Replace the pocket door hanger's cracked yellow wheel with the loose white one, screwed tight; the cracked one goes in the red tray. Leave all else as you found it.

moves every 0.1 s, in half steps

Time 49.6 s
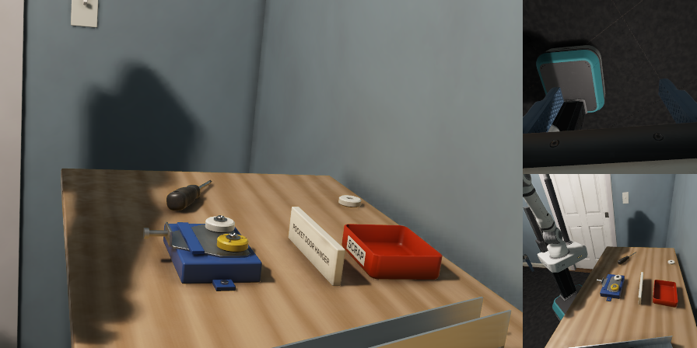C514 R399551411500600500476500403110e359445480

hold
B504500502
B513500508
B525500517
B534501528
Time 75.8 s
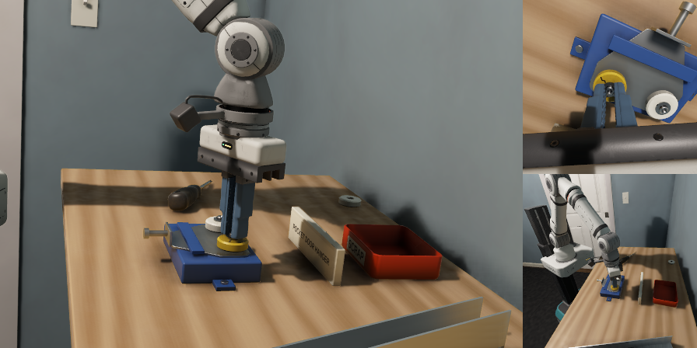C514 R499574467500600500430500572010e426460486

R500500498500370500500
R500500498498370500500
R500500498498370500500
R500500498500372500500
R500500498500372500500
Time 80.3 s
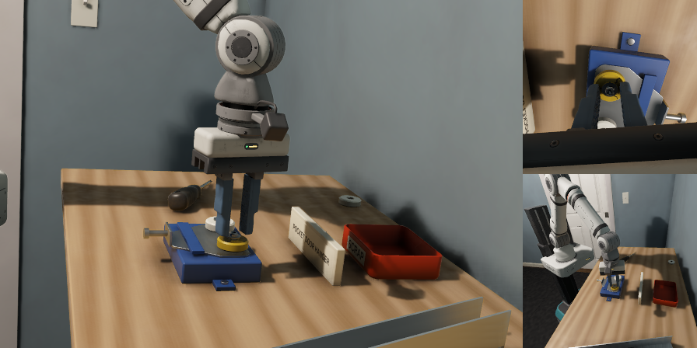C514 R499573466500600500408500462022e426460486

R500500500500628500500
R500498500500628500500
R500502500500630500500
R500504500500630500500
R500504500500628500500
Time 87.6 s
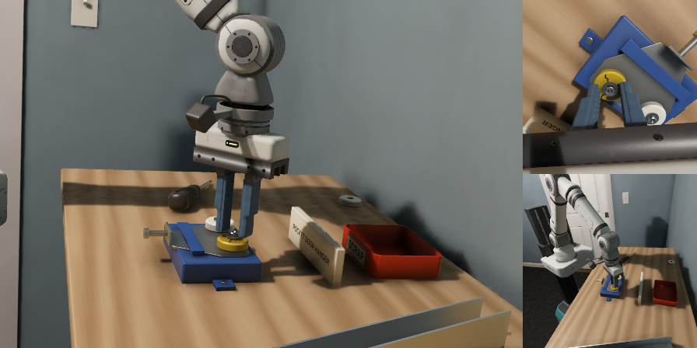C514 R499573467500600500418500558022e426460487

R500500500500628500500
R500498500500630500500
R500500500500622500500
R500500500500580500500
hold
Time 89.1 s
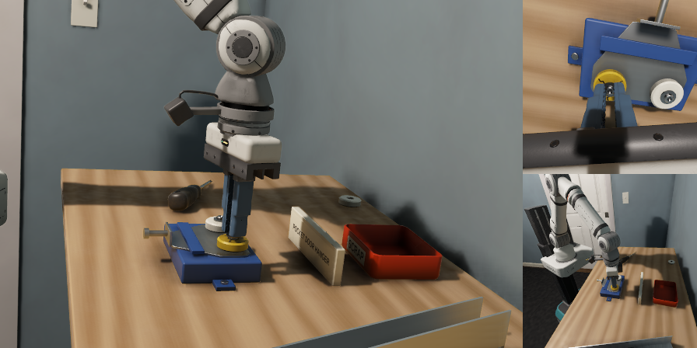C514 R499573466500600500448500586009e426460487

R500500500500370500500
R500500500500370500500
R500500500500372500500
R500500500500372500500
R500500500500370500500
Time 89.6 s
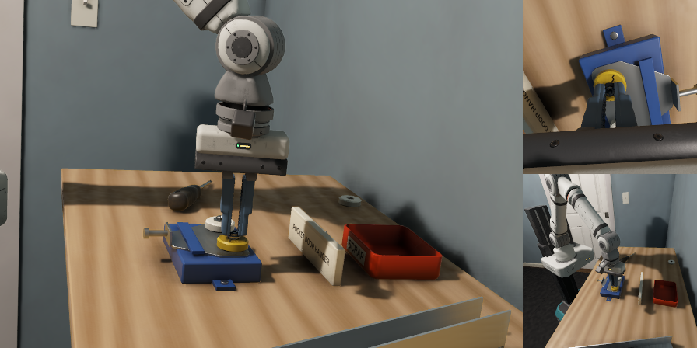C514 R499573467500600500402500479009e426460487

R500500500500370500500
R500500500500370500500
R500500500500372500500
R500500500500372500500
R500500500500372500500
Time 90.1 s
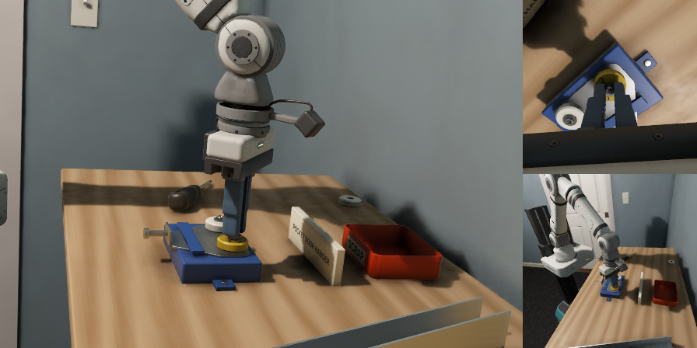C514 R499573467500600500465500406009e426460486

R500500500500370500500
R500500500500370498500
R500500500500370498500
R500500500500372500500
R500500500498370500500
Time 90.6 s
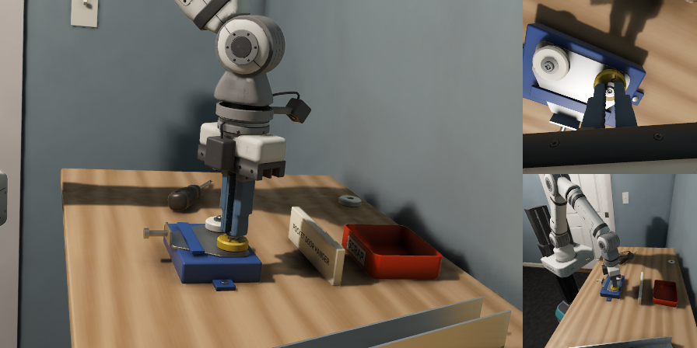C514 R499573467500600500577500436009e426460486

R500500500498370500500
R500500500500370498500
R500500500500372500500
R500498500500372500500
R500498500498370500500
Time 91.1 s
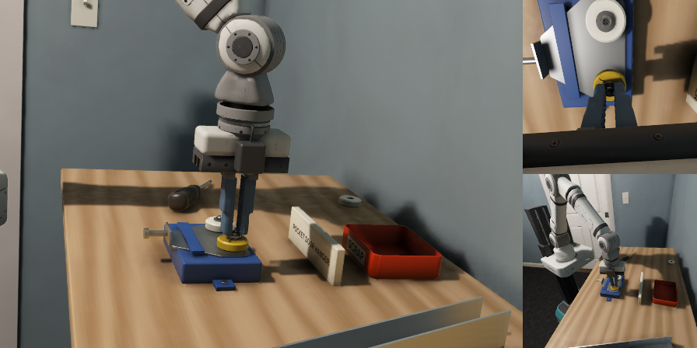C514 R499573467500600500595500532009e426460486

R500496500500370498500
R500496500500380498500
R500496500500422500500
R500496500500466500500
hold
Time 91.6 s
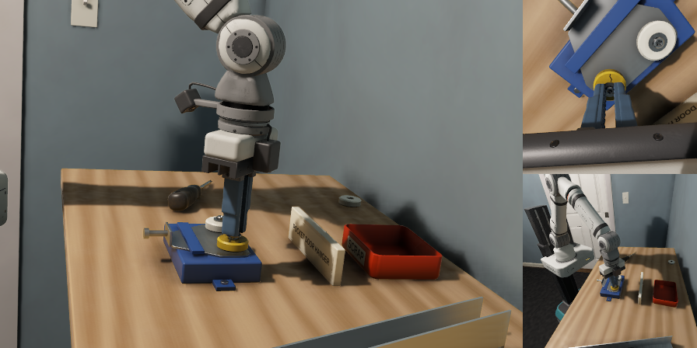C514 R499573467500600500542500591009e426460487

hold
R500500500500500500500
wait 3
R500498500500508500514
R500496500500522500500
R500496500500556500500
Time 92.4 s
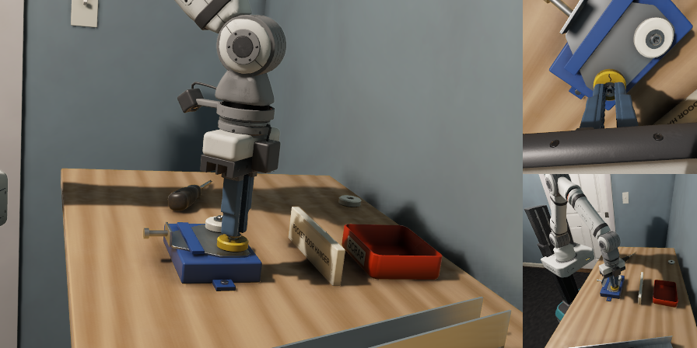C514 R499573467500600500551500586015e426460487

R500496500500588498500
R498498500500606500500
R498500500500610500500
R500500500500610500500
R500500500500610500500
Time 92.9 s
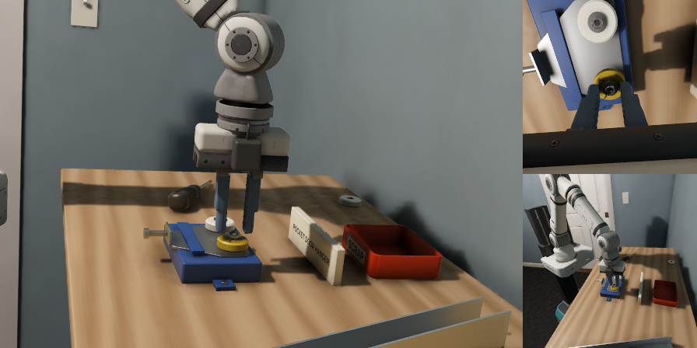C514 R499572466500600500599500511023e425459487

R500502500502610500500
R500504500502610500500
R500504500500610500500
R500500500500610502500
R498500500500610502500
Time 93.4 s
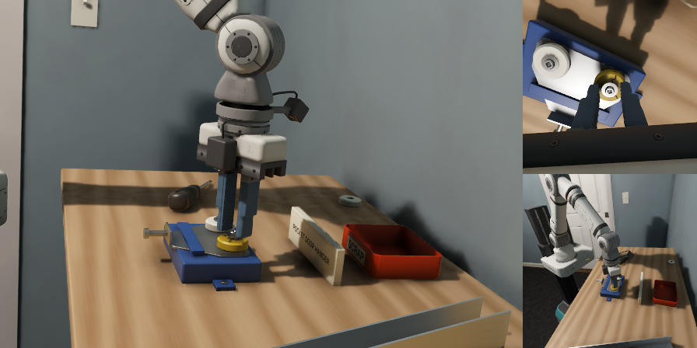C514 R499573467500600500566500425023e426460487

R498500500500604500500
R500500500500568500500
hold
hold
R500500500500500500500
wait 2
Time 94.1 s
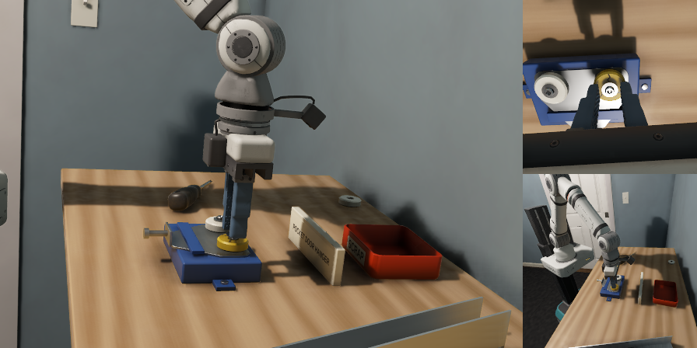C514 R499573467500600500532500405023e426460487

R500500500500492500485
R498500500500478500500
R498498500500446500500
R500498500500414500500
R500498500500394500500
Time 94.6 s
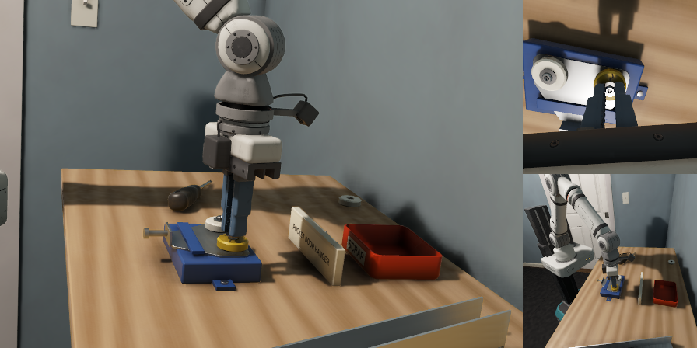C514 R499573466500600500554500416010e426460487

R500498500500390498500
R500498500500390498497
R500498500500390500500
R500498500500390500500
R500498500500390500500
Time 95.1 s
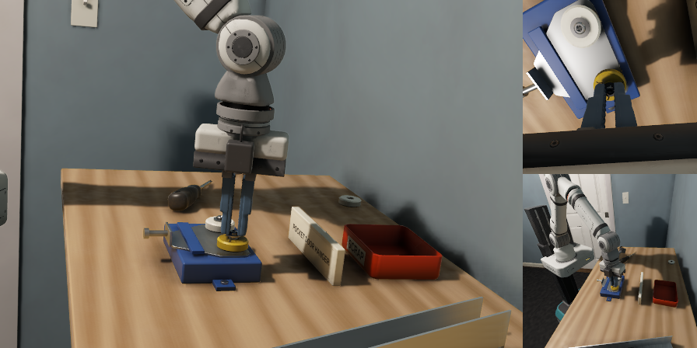C514 R499573466500600500600500506009e426460486

R500498500500390498500
R500496500500388498500
R500496500500390498500
R498494500498396500500
R498496500498432500500
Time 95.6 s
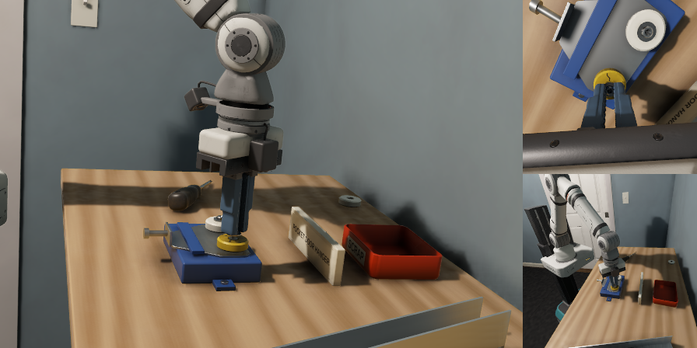C514 R499572466500600500554500584009e425459487

R500500502500472500500
hold
R500500500
hold
hold
R500500500500500500540
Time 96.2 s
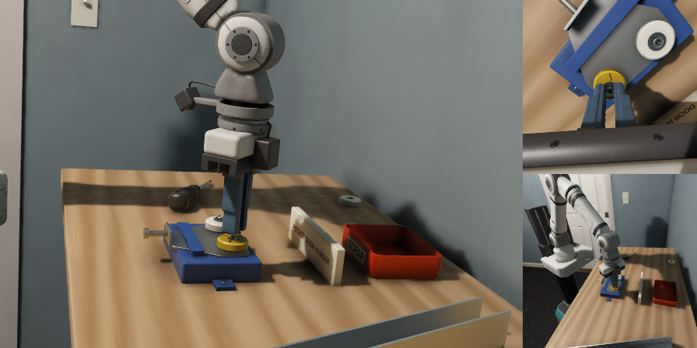C514 R499572467500600500543500590009e425459487

R500500500500500500540
R500500500500500500540
R500500500500500500534
hold
hold
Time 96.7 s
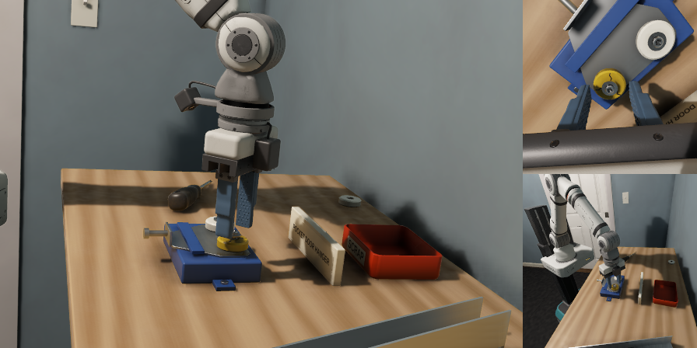C514 R499573467500600500543500590043e426459487

hold
R498498500
R498498500500502500500
R500498500500516500500
R500502500500532500500
R500508500500542500500
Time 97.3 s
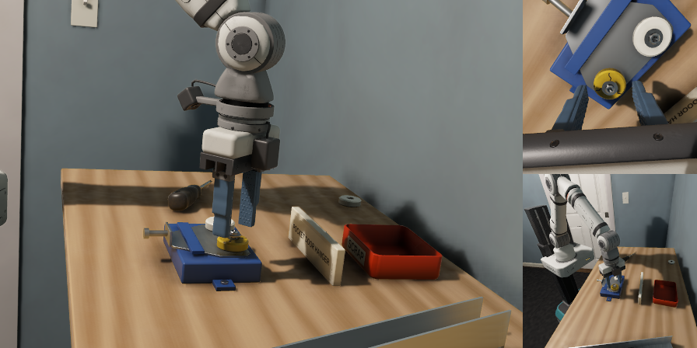C514 R499572467500600500552500585050e425459487

R500516500500544500500
R500522500500544500500
R500522500500540500500
R500514500500524500500
R500506500500510500500
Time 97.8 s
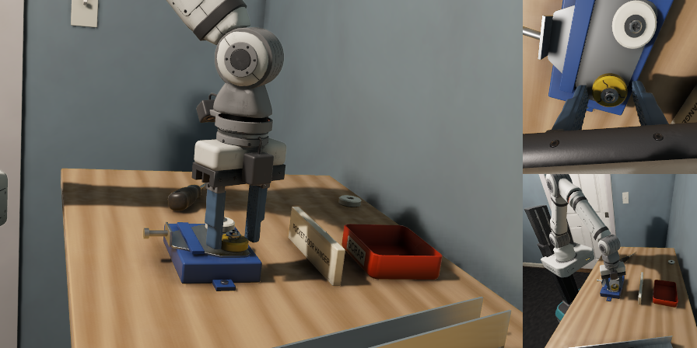C514 R499577467500600500577500564050e427461486

hold
hold
R498500500500498500484
hold
R500498500500500500500
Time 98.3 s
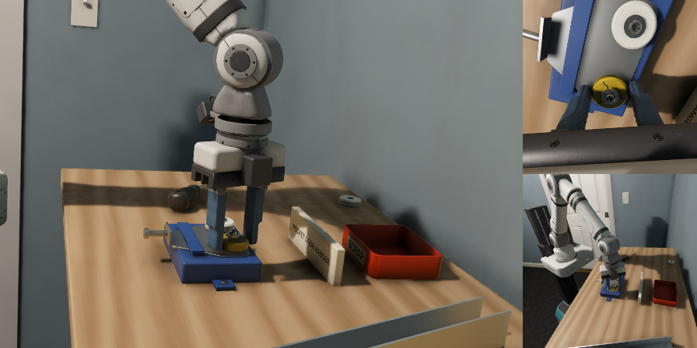C514 R499577467500600500578500563044e428461486

hold
hold
R500496500500498500494
R500492500500496500500
R500492500500494500500
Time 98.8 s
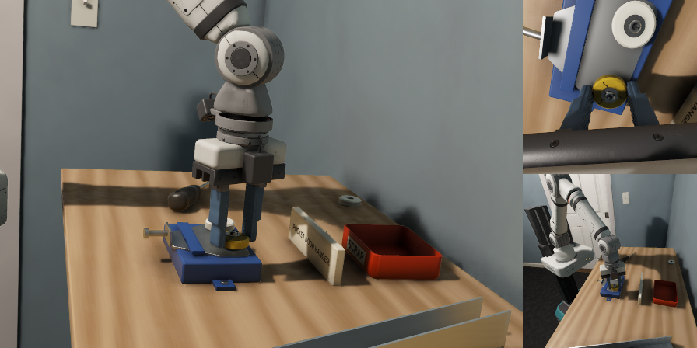C514 R499576467500600500577500564039e427461486

R500494500500492500500
R500496500500492500500
R500496500500492500500
R500498500500492500500
R500498500500492500500
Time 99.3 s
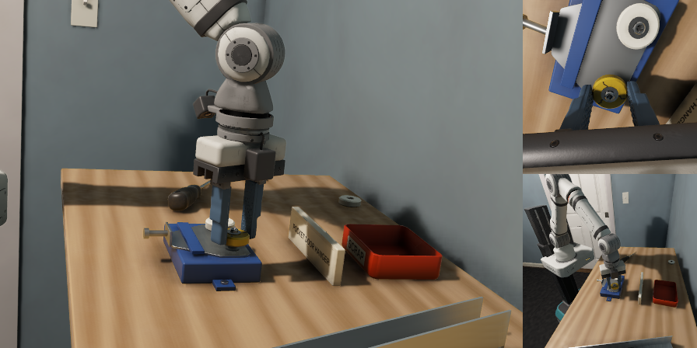C514 R499575467500600500572500569039e427460486

R500498500500492500500
R500496500500492500500
R500496500500492500500
R500496500500490498500
R500496500500490498500
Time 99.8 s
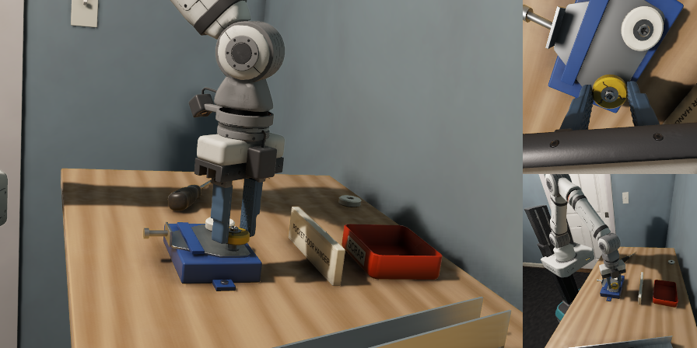C514 R499575467500600500566500575039e427460486

R500496500500492500500
R500498500500492500500
R500498500500492500500
R498496500500492500500
R498492500500490500500
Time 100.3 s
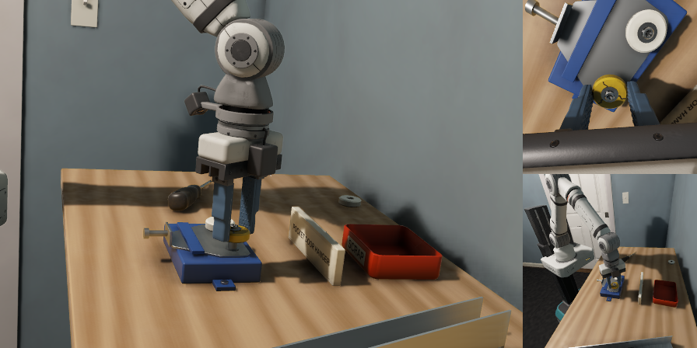C514 R499574467500600500562500579039e426460486

R500478500500490500500
R504464502500498500500
R521456510500530500500
R544460518500562500500
R571474529500588500500
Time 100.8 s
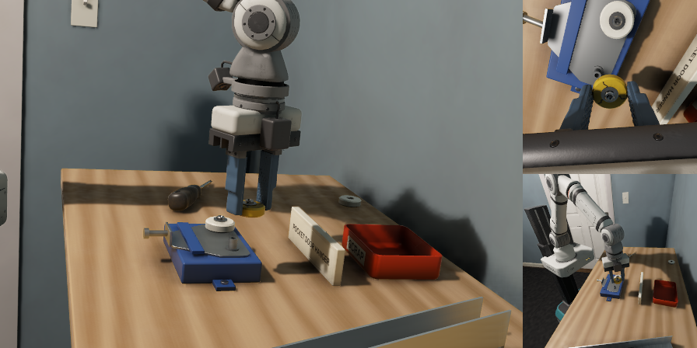C514 R505565469500600500578500562039e425459488

R588490536502600500500
R596498541502606500500
R598500541500608500500
R596500541500610500500
R596500541500608500500
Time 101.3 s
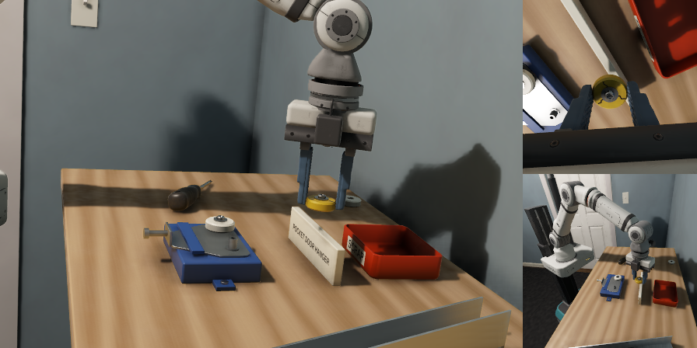C514 R529565479500600500597500474039e441472491

R596500539502608500500
R596500539500608498500
R592500539500604498500
R584502536500596498500
R559520525502578500500
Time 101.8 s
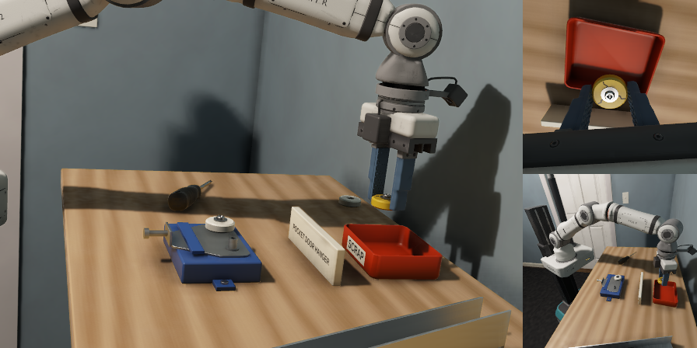C514 R552566488500600500541500409039e458494495

R533536513502556500500
R513528505500530498500
hold
hold
R500500498
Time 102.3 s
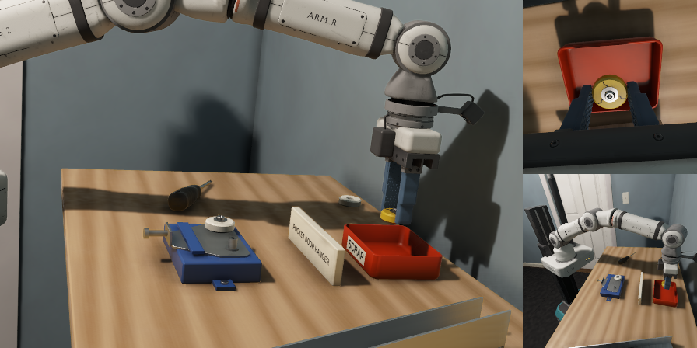C514 R554570489500600500524500403039e462502496

hold
R498512498
R498534496500502502500
R497556494
R500568496
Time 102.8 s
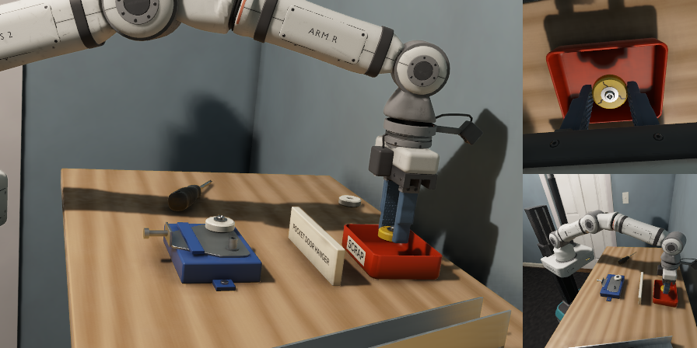C514 R554578488499600500523500403039e462504495

R500556500
R500536500
R500520500
hold
hold
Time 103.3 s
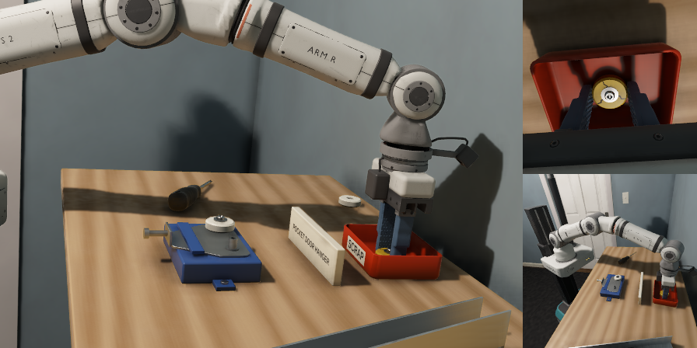C514 R554585488500600500523500403039e463507495

hold
R500500500
hold
hold
hold
R500500500500500500515
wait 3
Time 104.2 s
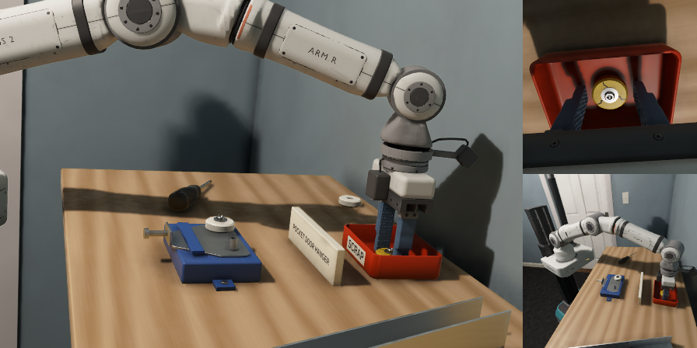C514 R554585488499600500523500403052e463507495

R500490500
R498472500
R498446502
R497418508
R497412528502500498500
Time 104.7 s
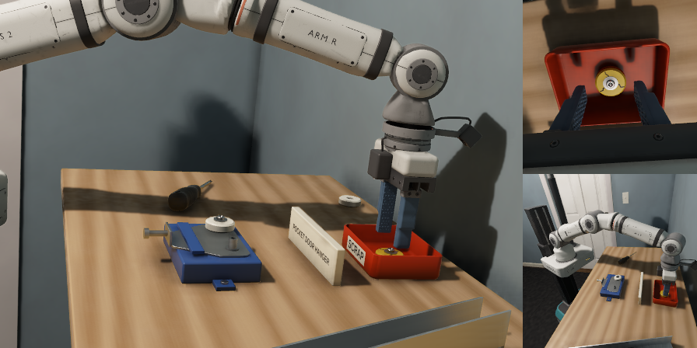C514 R554578489500600500523500403054e462504496

R494428567502498496500
R492458601501498494500
R492482621501498494500
R492496623503498494500
R492500625503498494500
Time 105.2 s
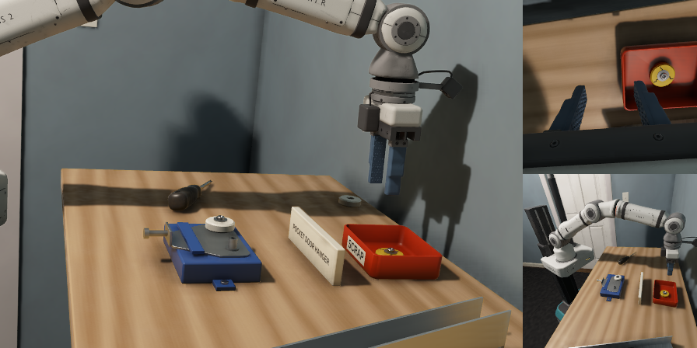C514 R552565513504600502524500403054e458494507

R490500626501498492500
R490498626501496492500
R490498626503496492500
R492500625503498494500
R491506619501498494500
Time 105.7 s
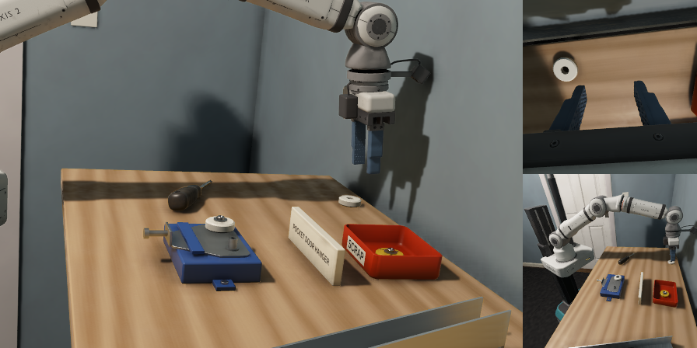C514 R550565545511599503526500404054e454492522

R492522603501498494500
R493538577
R498552538502500498500
R501548512
R500528498
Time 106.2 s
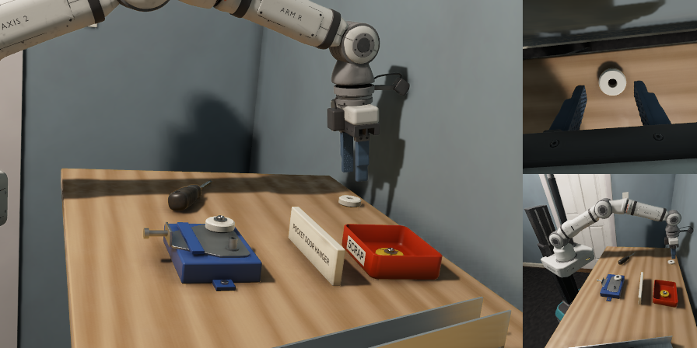C514 R549574561514599504527500404054e454497530

hold
hold
hold
R500522498
R498544496
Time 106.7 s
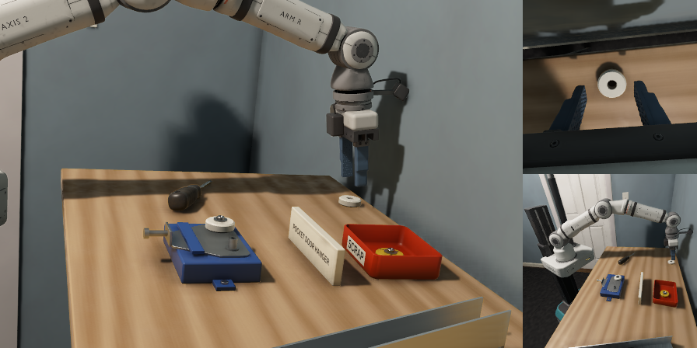C514 R549577561514599504527500404054e455497530

R498554496
R500542496
R500522498
hold
R498500500
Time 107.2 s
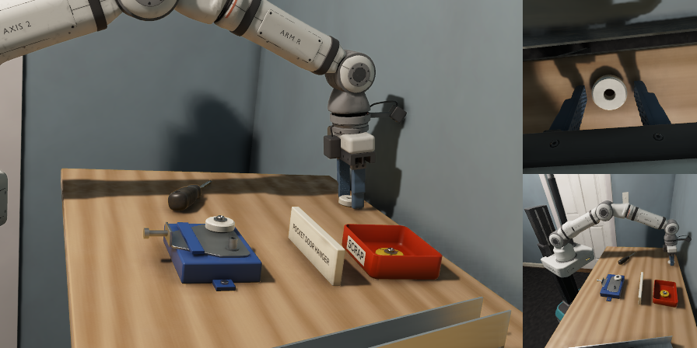C514 R549585560514599504527500404054e456500530

R498500500
hold
R500500500500500500479
hold
hold
hold
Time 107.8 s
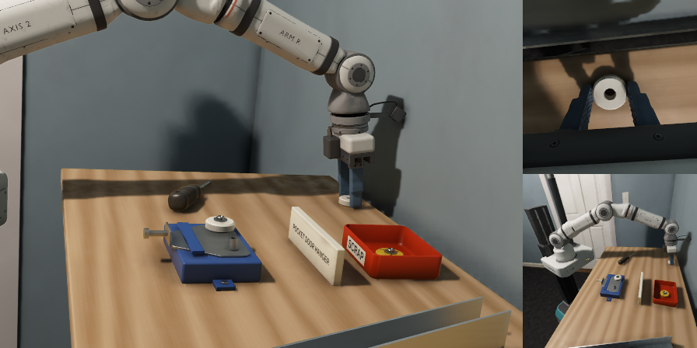C514 R549586560514599504527500404039e456500530

hold
hold
R500488500500500500493
R500468500500500500504
R498438496
R495412492
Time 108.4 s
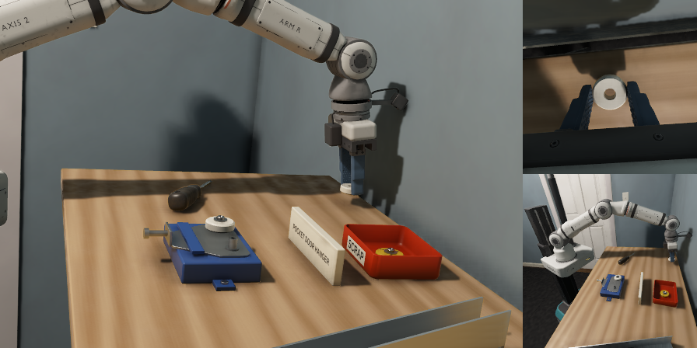C514 R549580560514599504527500404039e455497530

R483408467
R463430431
R446460399
R439482383
R436496380
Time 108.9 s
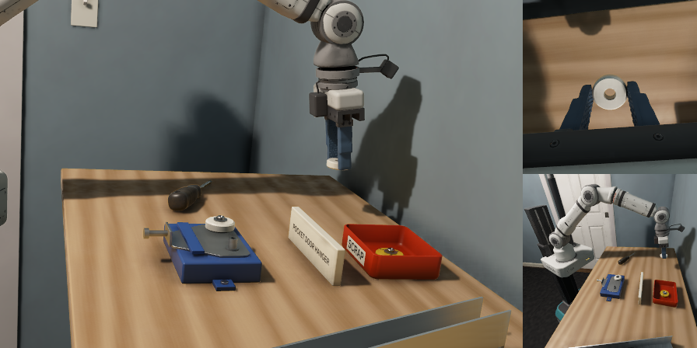C514 R538565539514599505527501404039e445477519

R436500380
R436500380
R436500380
R436500380
R436500380
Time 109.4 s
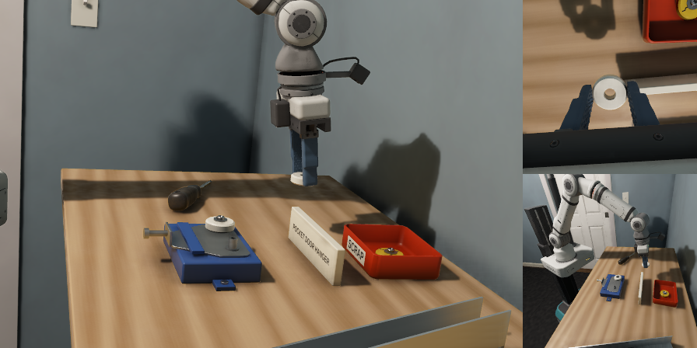C514 R522565508514599505527501404039e432463505

R436500380
R436500380
R436500380
R436500380
R441506387
